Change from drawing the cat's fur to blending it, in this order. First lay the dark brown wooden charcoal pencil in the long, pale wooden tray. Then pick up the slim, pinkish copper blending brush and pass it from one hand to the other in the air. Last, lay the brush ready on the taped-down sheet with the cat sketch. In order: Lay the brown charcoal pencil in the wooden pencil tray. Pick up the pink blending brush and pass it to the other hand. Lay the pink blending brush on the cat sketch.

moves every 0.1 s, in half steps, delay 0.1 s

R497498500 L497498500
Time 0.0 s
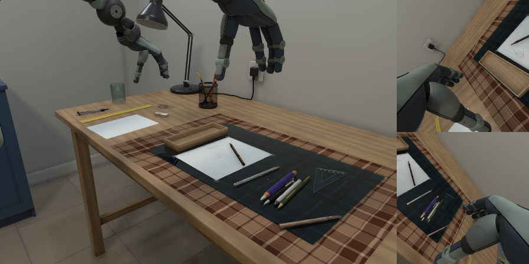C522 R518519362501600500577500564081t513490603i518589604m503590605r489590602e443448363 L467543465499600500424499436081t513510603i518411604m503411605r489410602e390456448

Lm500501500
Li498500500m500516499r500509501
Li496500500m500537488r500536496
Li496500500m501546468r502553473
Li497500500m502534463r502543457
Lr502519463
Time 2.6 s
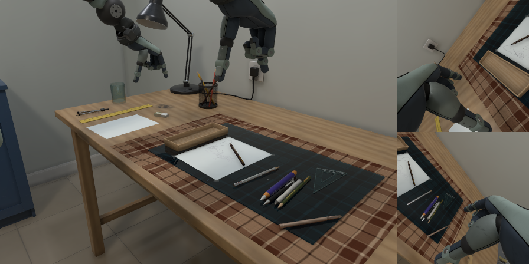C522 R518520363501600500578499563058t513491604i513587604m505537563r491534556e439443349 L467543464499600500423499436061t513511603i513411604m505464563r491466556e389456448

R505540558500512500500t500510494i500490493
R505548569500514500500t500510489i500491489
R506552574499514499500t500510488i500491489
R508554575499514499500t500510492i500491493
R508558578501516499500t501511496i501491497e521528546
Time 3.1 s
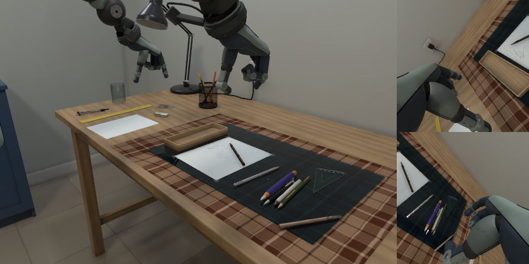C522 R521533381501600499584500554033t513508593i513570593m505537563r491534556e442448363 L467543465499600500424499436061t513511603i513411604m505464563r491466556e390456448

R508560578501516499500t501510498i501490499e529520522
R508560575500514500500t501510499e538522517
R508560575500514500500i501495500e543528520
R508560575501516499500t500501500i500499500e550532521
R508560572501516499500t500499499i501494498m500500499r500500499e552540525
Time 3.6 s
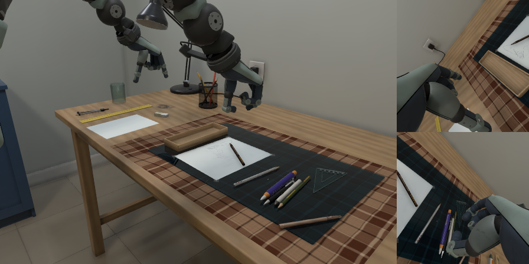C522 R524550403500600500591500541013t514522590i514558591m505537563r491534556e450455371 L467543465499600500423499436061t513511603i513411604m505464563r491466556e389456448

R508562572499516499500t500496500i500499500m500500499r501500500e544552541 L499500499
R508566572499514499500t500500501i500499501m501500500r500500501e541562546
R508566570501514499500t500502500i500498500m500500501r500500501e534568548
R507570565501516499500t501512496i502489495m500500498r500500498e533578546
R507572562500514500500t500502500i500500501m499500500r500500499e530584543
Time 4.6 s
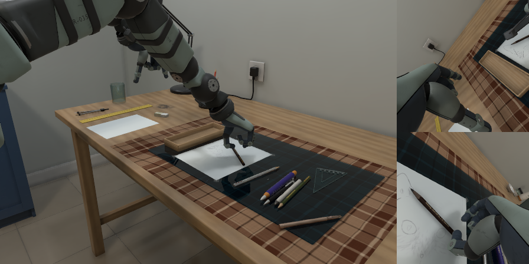C522 R528586436501600500599499516011t514523591i514556592m505537563r492534555e468491391 L467543465499600500424499436061t513511603i513411604m505464563r491466556e389456448

hold
hold
hold
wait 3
R499496499
hold
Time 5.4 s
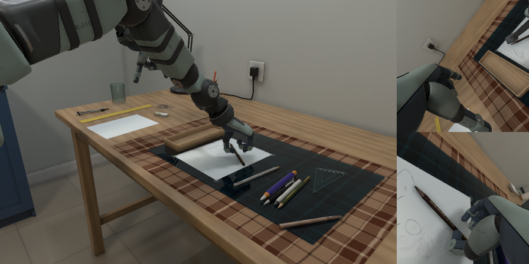C522 R528588436501600500599499517011t514523591i514556592m505537563r492534555e469494391 L467543465499600500424499436061t513511603i513411604m505464563r491466556e389455448

hold
hold
R499500499
R499504501
R500508503503502500500
R499510501
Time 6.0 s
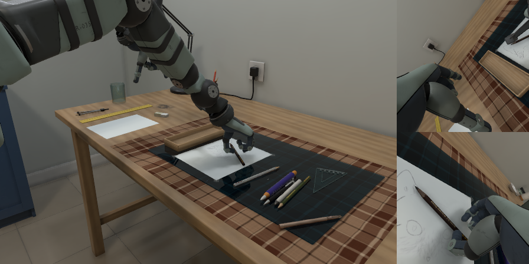C522 R528589437501600500599499516011t514523591i514556592m505537563r492534555e469494391 L467543465499600500423499436061t513511603i513411604m505464563r491466556e389455448

R499510499500500500500
R499508499
R499508499
R499508499
R499510499
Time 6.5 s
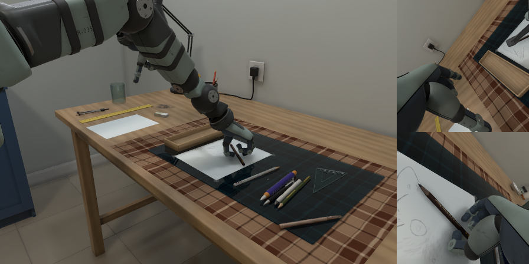C522 R529592437501600501599499516011t514523591i514556592m505537563r492534555e469497392 L467543465499600500423499436061t513511603i513411604m505464563r491466556e389455448

R499510499
R499498499
hold
hold
R497498497
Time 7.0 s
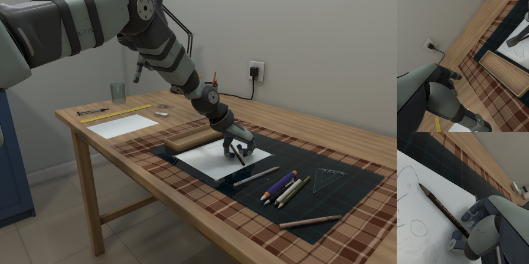C522 R529592437501600501599499516011t514523591i514556591m505537563r492534555e469497392 L467543465499600500424499436061t513511603i513411604m505464563r491466556e390456448

hold
hold
Rt500503500i500497500
Rt501505500i501495500
Ri501495500
Rt500503500i500495500
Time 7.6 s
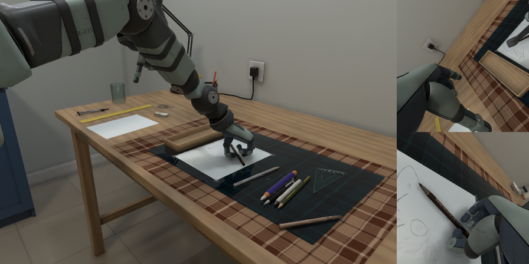C522 R529592437501600501599499516006t514526591i515553592m505537563r492534555e469497392 L467543465499600500423499436061t513511603i513411604m505464563r491466556e389455448

Ri500495500
Rt500501500i501495500
Rt500502500i501495500
Rt500503500i501495500
Rt500504499i500495499
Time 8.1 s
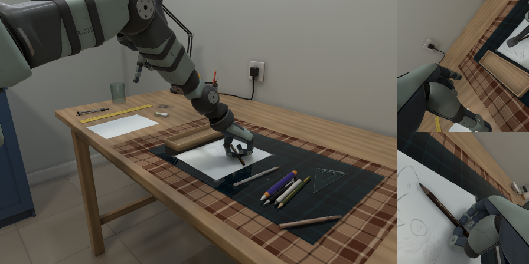C522 R529592437501600501599499516000t515529591i516547592m505537563r492534555e469497392 L467543465499600500423499436061t513511603i513411604m505464563r491466556e389455448

Rt500502499i500497499m500500499
R499502499t501505497i501495497m500500497r500500498
hold
Rm500500497r500500497
Rm500500497
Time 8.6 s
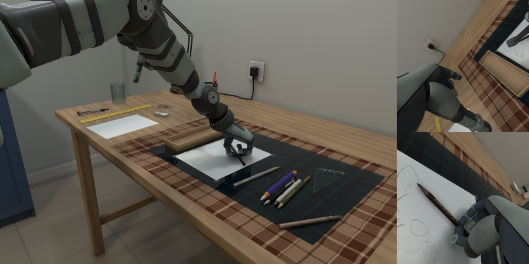C522 R529592437501600501599499516000t515530590i516545592m505537560r492534554e469497392 L467543465499600500424499436061t513511603i513411604m505464563r491466556e389455448

Rr500500498
Rm500500497r500500498
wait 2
R497490500m500501499r500501498
R497482500500498500500
R496478501501492499500
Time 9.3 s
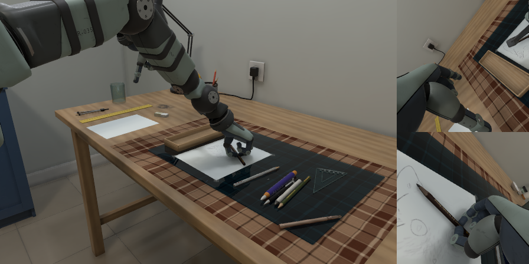C522 R528592437501600501599499516000t515530590i516545592m505537556r492534550e469497392 L467543465499600500424499436061t513511603i513411604m505464563r491466556e389455448

R494478503500484497500
R493480504500476497500m500500499r500501499
R491478508502472496500
R488478511500468494500
R485480514500466494500
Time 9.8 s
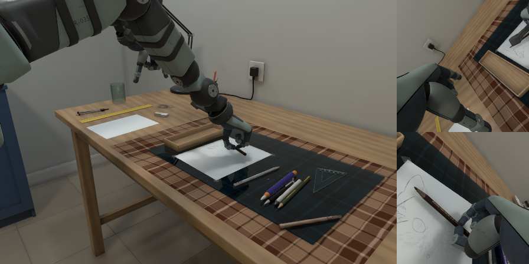C522 R527586439503600501594497533000t515530590i516545592m505538554r492535548e469490390 L467543465499600500423499436061t513511603i513411604m505464563r491466556e389455448

R483482517500466494500
R483482517500466494500
R482484519502464496500
R482488519502464496500
R482488519500464494500
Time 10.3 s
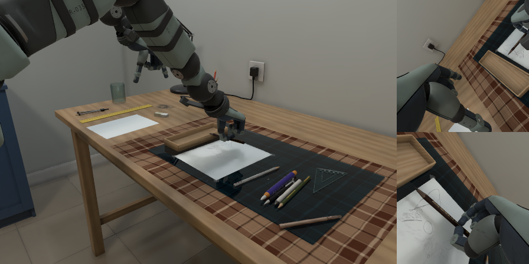C522 R523582444508600503578492562000t515530590i516545592m505538554r492536548e468486388 L467543465499600500423499436061t513511603i513411604m505464563r491466556e389455448

R481488518500466494500
R481490518502466496500
R481492521502464496500
R481494521500464494500
R481494521500464494500
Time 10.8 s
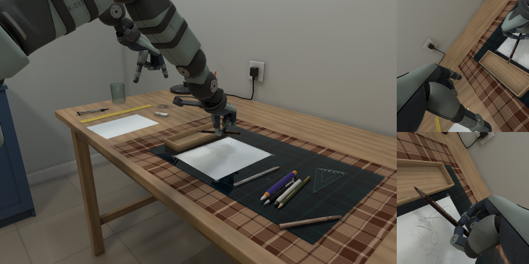C522 R518579450512599506552489585000t515530590i516545592m505538554r492536548e469485387 L467543465499600500424499436061t513511603i513411604m505464563r491466556e389455448

R481494521500466494500
R481496518499466496500
R480496519500464497500
R481496521502464496500
R481498521500464494500
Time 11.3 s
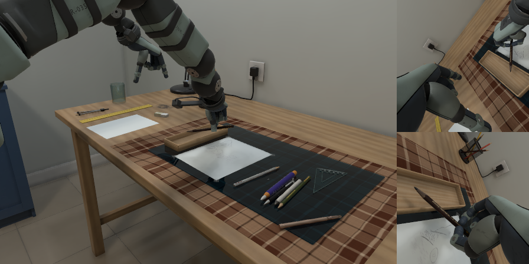C522 R514578456514599510520488597000t515530590i516545592m505538554r492536548e470487387 L467543465499600500423499436061t513511603i513411604m505464563r491466556e389455448

R480498519500464494500
R481498521502466496500
R482500519502466496500
R482500519500464494500
R481500521500466494500
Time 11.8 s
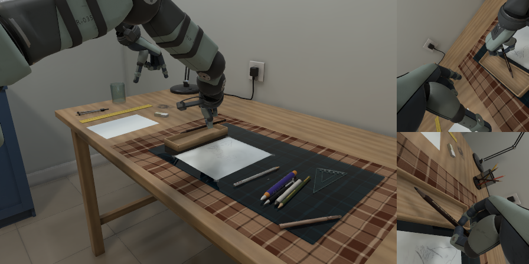C522 R509578463515598515486487598000t515530590i516545592m505538554r492536548e473494388 L467543465499600500424499436061t513511603i513411604m505464563r491466556e389455448

R480502519502466496500
R480504519502464496500
R481506521500464494500
R481508521500466494500
R483508517500468494500
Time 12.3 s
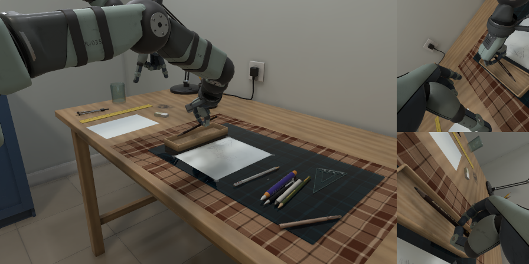C522 R504579469514597520453489587000t515530590i516545592m505538554r492536548e477507388 L467543465499600500424499436061t513511603i513411604m505464563r491466556e389455448

R486508511502472496500
R493506504502482496500
R499504499500488497500
R496500498
hold
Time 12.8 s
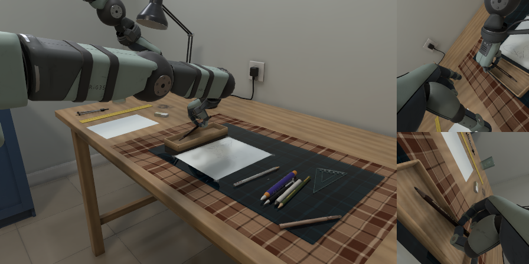C522 R502582473513597522434491575000t515530590i516545592m505538554r492536548e477528387 L467543465499600500423499436061t513511603i513411604m505464563r491466556e389455448

hold
hold
hold
R494498494
R492498494
hold
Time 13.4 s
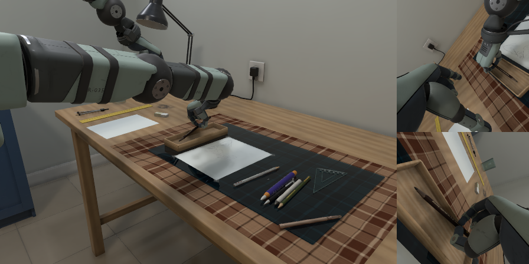C522 R502583472513597522433492574000t515530590i516545592m505538554r492536548e476528387 L467543465499600500423499436061t513511603i513411604m505464563r491466556e389455448

R494496494
hold
hold
R497504494500498500500
R497512494
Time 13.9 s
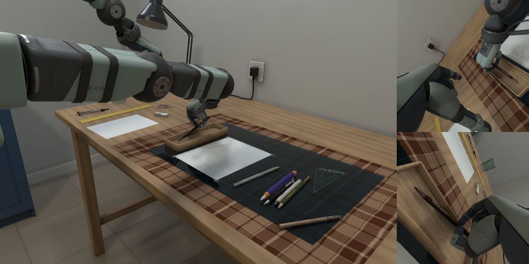C522 R501582472513597522433492574000t515530590i516545592m505538554r492536548e477527387 L467543465499600500424499436061t513511603i513411604m505464563r491466556e389455448

R496516496
R497518497
R496514496
R496510496
R496504496
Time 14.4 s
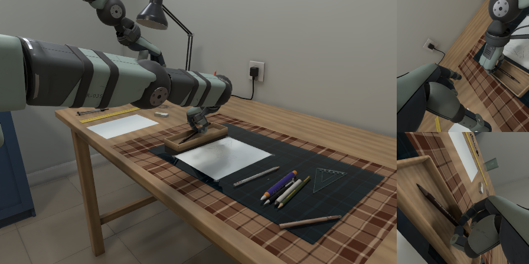C522 R501587472512597522433492574000t515530590i516545592m505538554r492536548e476531387 L467543465499600500424499436061t513511603i513411604m505464563r491466556e389455448

hold
hold
Rt500504499i500496498m500500499e504490499 L500500497501504499500t500498500i500501500
R496492496t500501499i500499499m500500499 L503502497500510497500t500495501i500504501
R496488496t500499500i500501500m500500501e506484500 L506504497500514494500t500493501i500507501
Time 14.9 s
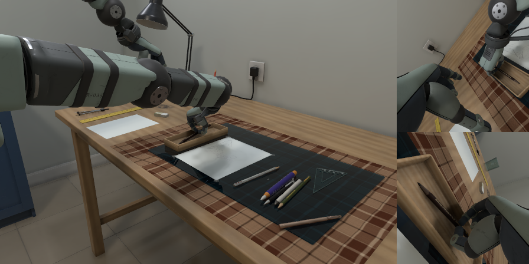C522 R501588472512597522433492574000t515530591i516545592m505538554r492536548e476530387 L467543465500600500422500438059t513509604i513412604m505464563r491466556e389455448

R497484494m500500501e509476497 L507504499502518493500t500491497i500510496
R502470484500502500500t500499500i500501500e519450493 L506504497502520493500t500490492i500511492
R506458472499504501500t500496500i499506500m500499503r500499503e523430486 L507504496500522494500t500489488i500510488
R517456448499506501500t500492501i499509499m500500505r500499504 L510504496502522493500t500490489i500509490
R527462427497510503500t500494500i499508499m500500505r500499505 L510504496502522493500t500490493i500509494
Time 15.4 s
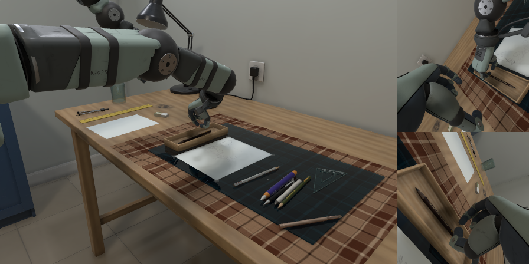C522 R503580469512597522434492575004t515527590i515549592m505537556r492535550e480517386 L470545464506600500412505453034t513493595i513429595m505464563r491466556e387457453

R536468410496512504500t500497500i499505500m500500504r500499504 L509506495502522493500t501490497i501509498
R538476403496512504500m500499503r500499503 L510504496502522493500t501494499i501505500
R537484402496512501500t500501500 L509506497502522493500i500505500
R541488401496512501500r500500501 L510506499502522493500t500499500i500504500
R539492402496512504500m500500501 L510504496502522493500
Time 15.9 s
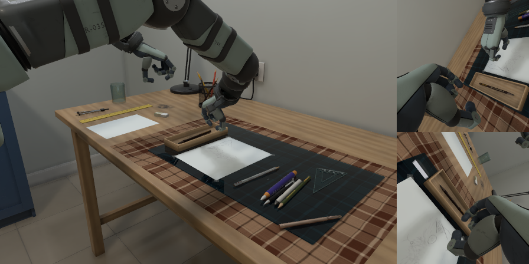C522 R513574443513598517444493582011t514523591i514556592m505536562r492533555e485494375 L473547464512599500404512473018t514483590i514440591m505464563r491466556e385461459

R541494401496514504500 L510504496502524493500t500498500i500502500
R542496399494514503500 L509504497500524492500t500496500
R542498402494512503500 L509506497500522492500t500495498i501505498m500500499r500500499
R541502403496512501500 L509506497502522493500t500499500i500501500r501500500
R542504402496512501500 L509506497500522494500t500499500i500501500
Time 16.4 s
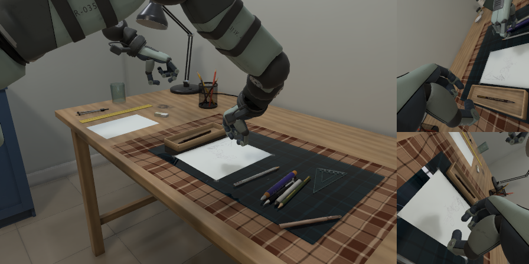C522 R525573416512599512455495589010t514523591i514556592m505536562r492534555e490486360 L477549463519598497402519494012t514478590i515445590m505464562r491466555e384466465

R542506402496512501500 L509504497500522494500i499498501m500500501
R539510405497512503500 L509506497502522493500
R541514403496514504500 L509506497502522493500r499500500
R541516403494514503500 L507506499502522493500
R542520405496512501500 L507506499500522492500
